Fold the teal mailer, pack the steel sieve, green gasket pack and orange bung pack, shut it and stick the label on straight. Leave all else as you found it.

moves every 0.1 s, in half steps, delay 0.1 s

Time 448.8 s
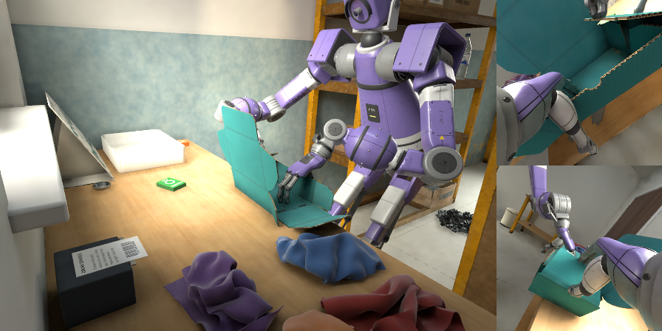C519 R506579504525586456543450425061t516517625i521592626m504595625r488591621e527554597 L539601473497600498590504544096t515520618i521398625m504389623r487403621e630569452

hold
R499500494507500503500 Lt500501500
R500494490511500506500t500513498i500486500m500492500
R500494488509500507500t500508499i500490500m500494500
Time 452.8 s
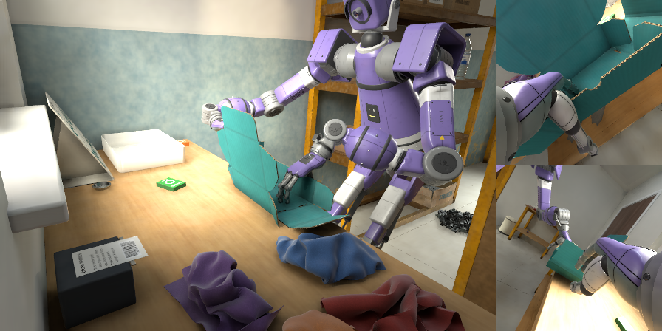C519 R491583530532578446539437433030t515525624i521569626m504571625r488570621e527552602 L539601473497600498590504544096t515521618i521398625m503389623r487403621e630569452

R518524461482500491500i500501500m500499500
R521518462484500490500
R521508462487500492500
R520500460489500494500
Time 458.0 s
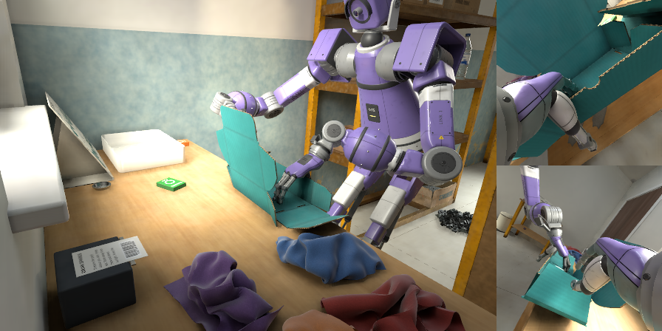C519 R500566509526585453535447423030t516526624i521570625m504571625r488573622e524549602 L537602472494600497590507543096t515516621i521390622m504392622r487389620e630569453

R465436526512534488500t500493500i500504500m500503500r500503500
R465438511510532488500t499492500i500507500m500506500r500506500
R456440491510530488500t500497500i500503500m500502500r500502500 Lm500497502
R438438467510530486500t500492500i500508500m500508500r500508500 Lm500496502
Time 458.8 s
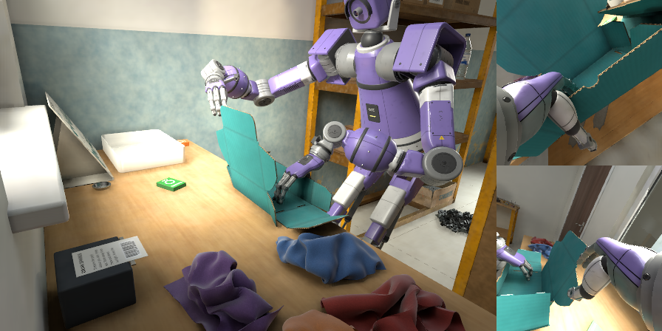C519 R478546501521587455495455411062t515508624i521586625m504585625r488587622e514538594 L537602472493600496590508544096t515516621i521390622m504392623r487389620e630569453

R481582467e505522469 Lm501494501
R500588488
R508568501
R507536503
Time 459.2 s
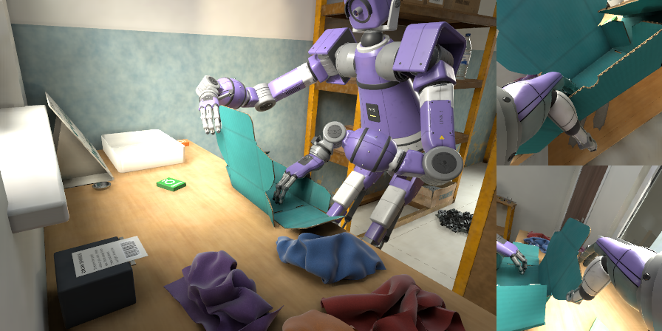C519 R477562497521587455495455411069t515505624i521589625m504588625r488589622e517543591 L537602472493600496590508544096t515516621i521390622m504387623r487389620e630569453

Lm500500501
Lm500501501
Lm500502501
hold
L502518498506500489500m500503502
R503500504500504500500 L500514498509500480500m500504502
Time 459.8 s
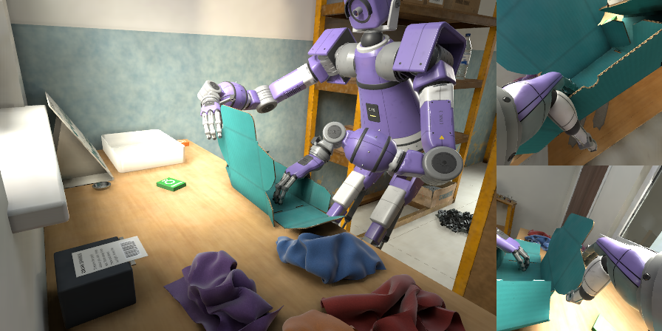C519 R478563497521587455495455411069t515505624i521589625m504588625r488589622e517544591 L537602472493600497590508544096t515516621i521390622m504386622r487389620e630569453

R512496510498506500500 L499508496514500472500m500505502
R525496518 L499506496516500471500
R538496523500502498500 L502508498514500474500m500506503
R546498523 L504512499513500478500m500506503
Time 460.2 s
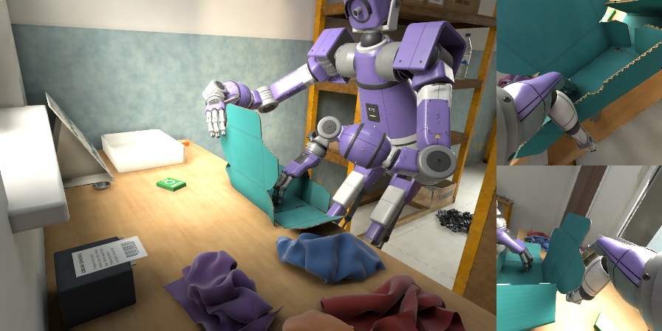C519 R483562501519587454492455411069t515505624i521589625m504588625r488589622e520545599 L536600472505600503590494543096t515516621i521390622m504387622r487389620e624568452

R546496525500500500500 L504514501511500480500m500507503
R520482535496494503500 L504516501
R489468544490490503500t500503500m500498500r500498500 Lm499509504
R470474555484484504500t500505500i500496500m500499500r500494500
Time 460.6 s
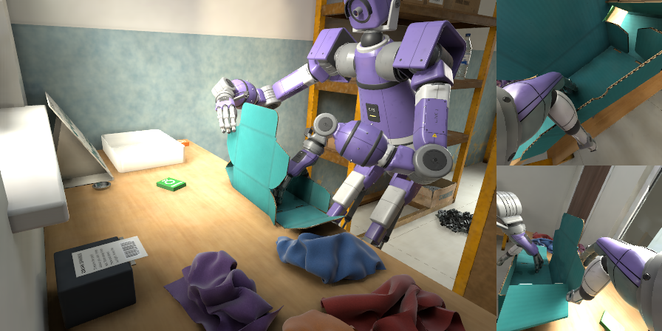C519 R487558508519585452495452413069t515505624i521591625m504588625r488589622e523544607 L536599472509599506590489543096t515516621i521390622m504387622r487389620e622567451

R469492561481478507500t500512500i500492500m500497500 Lm500510504
R477518564477472508500t500511500i500492500m500497500r500495500
R491540558475470508500t500511499i500493500m500495500r500496500 Lm500511504
R502558542475474506500t500499500i500497500r500496500
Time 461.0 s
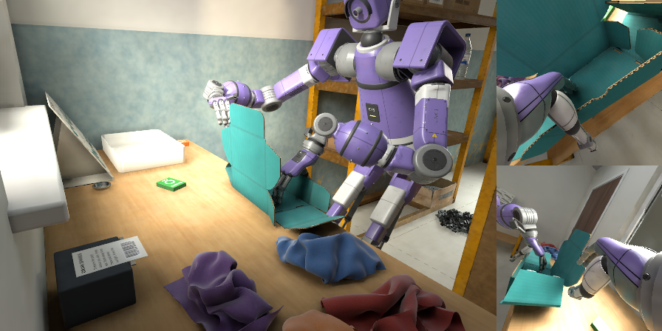C519 R483560521524578442513438422050t515518624i521581625m504584625r488582622e525547607 L536599472509599506590490543096t515516621i521390622m504387623r487389620e622567451

R512568524472476504500t500502500i500495500m500494500r500495500 Lm500512504
R526584500472478500500t500502500i500495500m500490500r500495500 Lt501499500
R540600482469478497500t500503500m500494500r500495500e511542440
R546594469473480494500t500503500i500495500m500495500r500495500e508536436 Lm500513503
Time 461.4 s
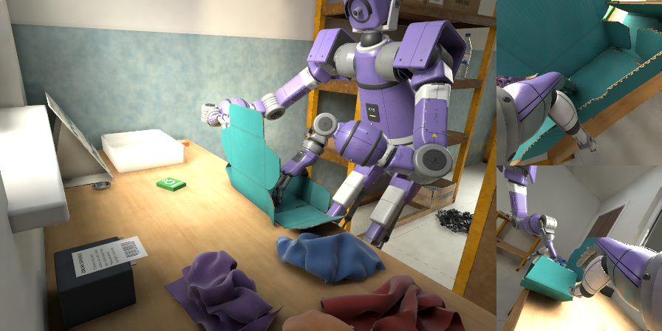C519 R489576523534564431525423441041t515520624i521576625m504575625r488576622e528555598 L536599472509599506590490543096t516516621i521390622m504388623r487389620e622567451

R545574463477486493500t500503500i500495500m500495500r500495500
R539548454481492493500t500503500r500496500 Lt500500501m500513503
R532526447489496494500t500503500m500499500 Lm500513503
R525502452507498503500t501511498i500494499m500498499 Lm500514503
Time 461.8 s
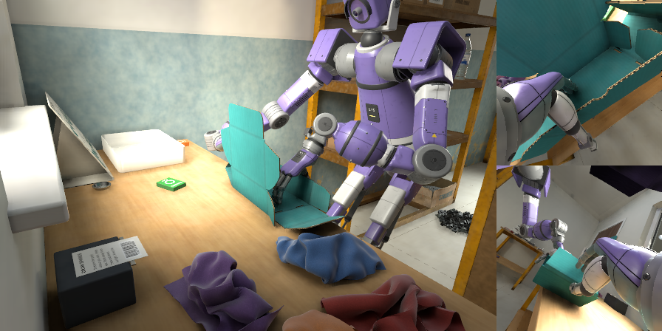C519 R498587513542551425525414455033t515523624i521571625m504571625r488571622e530561586 L536599472509599506590490543096t516516621i521390622m504388623r487389620e621567451

R520484460524500512500t499500500i501500500m501500500 Lt499499500
R517480467531500518500t500504499i500498500m500498500r500495500 Lm500514503
R518486469533500517500i500499500
R516492469531502518500t500505500i500497500m500497500r500495500 Lm500515503
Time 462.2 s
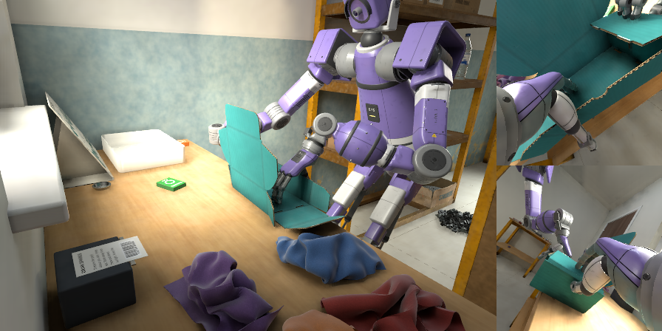C519 R502585506536570438534428439028t515527623i521568625m504570625r488567622e531560591 L536599472509599506590489543096t515516621i521390622m504389623r487389620e621567451

R516496469531502518500t500503500e484480517
R514500472531500518500t500501500r500498500
R512506476529500516500m500498500r500497500
R508512485522500513500t500499500
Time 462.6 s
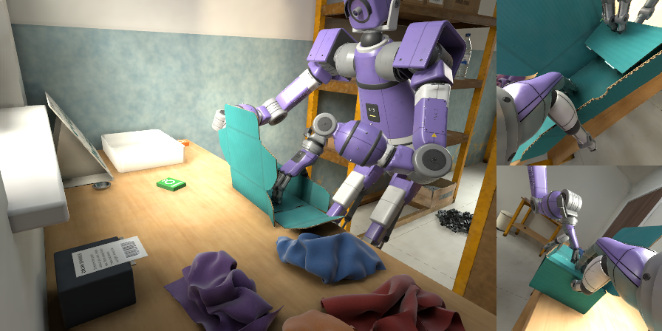C519 R504585501525586455542449425024t515528624i521567625m504568625r488564622e527556593 L536599472509599506590489543096t515516621i521390622m504389623r487389620e621567451

R505514491515500508500
R503520495513500506500t500499500r499500500 Lm500516504
R501524496515500508500i500501500 Lt500500499
R501530494522500513500t500499500
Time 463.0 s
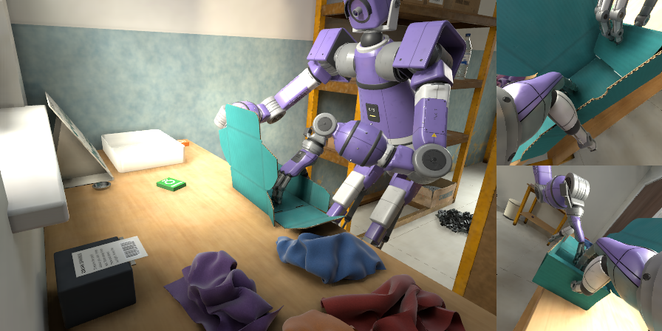C519 R505588500519592466545461420025t515527624i521567625m504567625r487564622e526555592 L536599472509599506590489543096t515516621i521390622m504389623r487389620e621567451

R503536491529500516500
R505540491533502517500m500501500r501499500
R503538491533502517500t500502500i500499500 Lt500501500m500517503
R501530494529500516500t501505500i500498500m500499500r501498499
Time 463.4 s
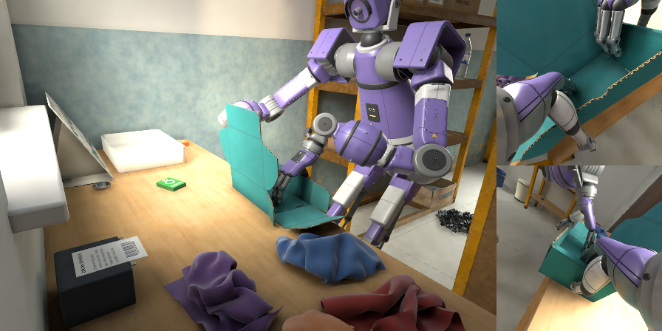C519 R506596499507599487548485413028t515525624i521568625m504568625r487566622e523553588 L536599472509599506590490543096t515516620i521390622m504389623r487389620e621567451

R500520498522500511500t501508499i500496500m500497500 Lt500502500
R499510504513500506500t501514497i500493498m500496499r500497499 Lt500502500
R495508509509500503500t501514497i499493498m500496499
Rt501515497i499492498m500495499
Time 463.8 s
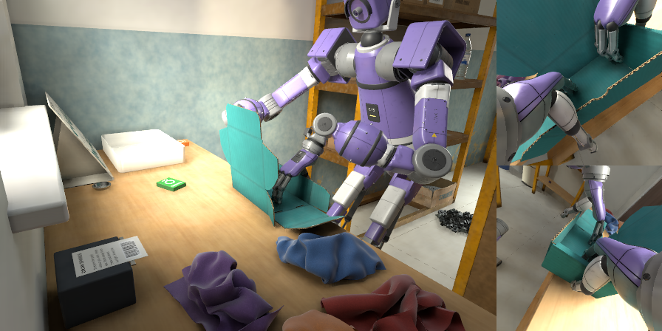C519 R505598499501600498549498413022t515530624i521566625m504566625r488565621e522552586 L536599471509599506590490543096t515519620i521390622m504389623r487389620e621567451

Rt501513497i500491498m500494499r500497499 Lm500517503
Rt501514496i500489497m500493498 Lm500518503
Rt502515495i500488497m500492498
Rt502517495
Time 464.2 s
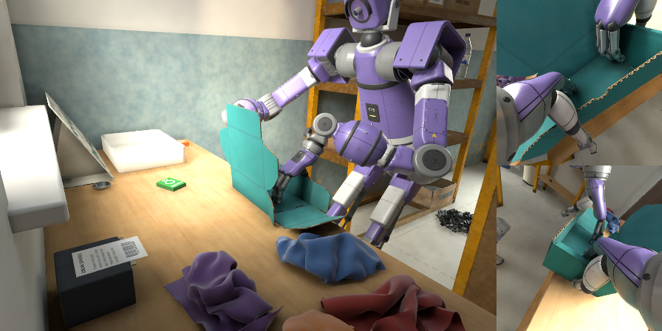C519 R505598500501600498549498413019t515531624i521565625m504565625r487564621e522551586 L536599471509599506590490543096t515519620i521390622m504389623r487389620e621567451

Rt502518494i499488496
Rt502519494i499488496m501493497r500497499 Lt500499500
Rt502520493i499487496m501492497
hold
R498504502t503521492i500486496 Lm500517504
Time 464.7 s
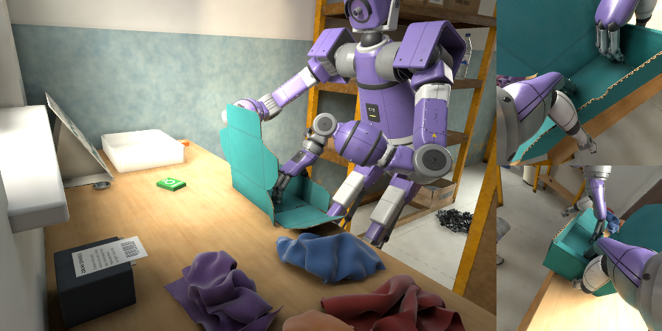C519 R505598500501600499549499413017t515532623i521564625m504564625r487564621e522551586 L536599471509599506590489543096t515518620i521390622m504390623r487389620e621567451

Rt503522492m500491497
R499500504t503523491i500485495
R499496504 Lt500501500
R499494504t503525490i499484494m501490496r501497500
R496494503
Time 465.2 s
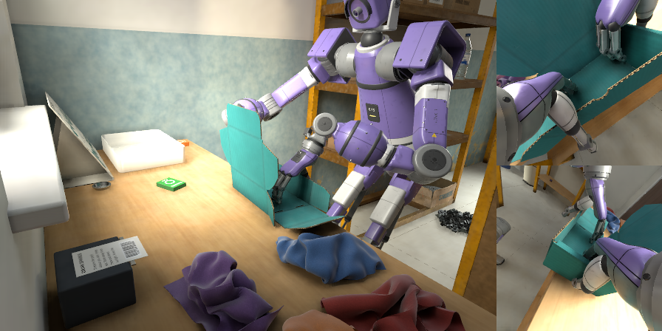C519 R505598500501600499549499413017t515533623i522564625m504564625r487564621e522551586 L536599471509599506590490543096t515519620i521390622m504391624r487389620e621567451

Lm499516503
R496494501i499483494r500495499
hold
Lm499515503
Lt499499500
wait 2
R494496503493500497500 Lm499514503
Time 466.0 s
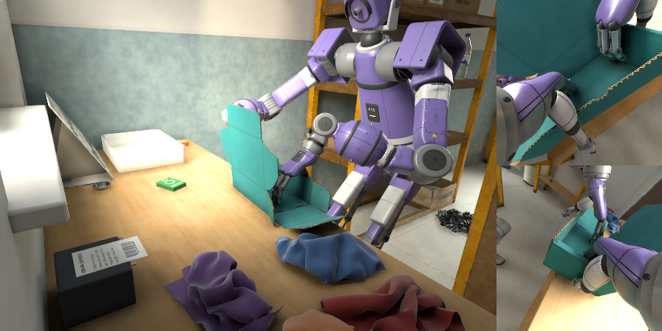C519 R505598500501600499549499413016t515533623i521564625m505564625r488563621e521551586 L536599472509599506590490543096t514518620i521390622m504391624r487389620e621567451

R494498503487500494500
R494498503485502492500
R496498503485502492500
R496500503489500494500 Lt501500500
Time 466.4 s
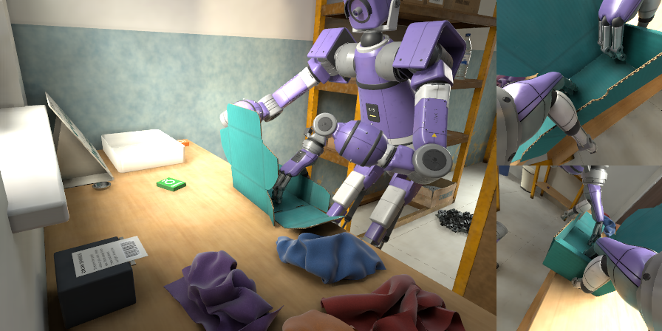C519 R505598501505599490548489413015t515534623i522564625m505564625r488564622e523553589 L536599472509599506590490543096t514518620i521390622m504391624r487389620e621567451

R496500501493500495500r500494498
Lt501501500m499513503
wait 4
R499500496
R501502494496502499500 Lt500499500
